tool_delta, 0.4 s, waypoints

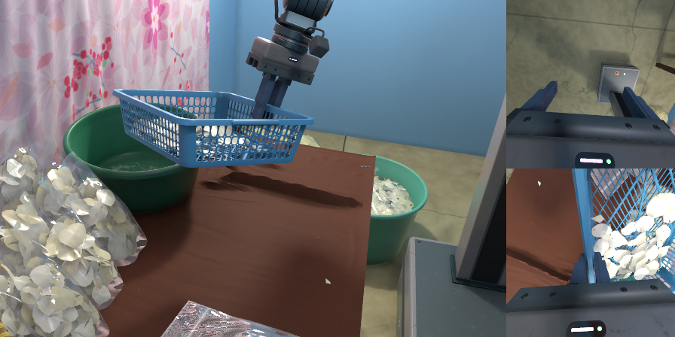R 42 474 901, -30 92 -26, -83 -38 -40, 12. L 1034 322 754, 0 100 0, -98 0 22, 110. Camera 728, 3 55 84, 100 -5 0

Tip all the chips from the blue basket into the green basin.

R485562502491510537488 L500500500500500500500
